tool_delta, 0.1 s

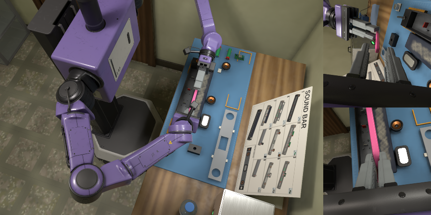R 88 1006 454, 22 69 69, 95 0 -31, 11. L 125 984 565, -30 29 -91, 9 96 28, 30. Base. Camera 1160, -2 90 43, 100 2 0

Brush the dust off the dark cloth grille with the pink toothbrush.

R500500500500500500489 L500501525500499500500 B500500500
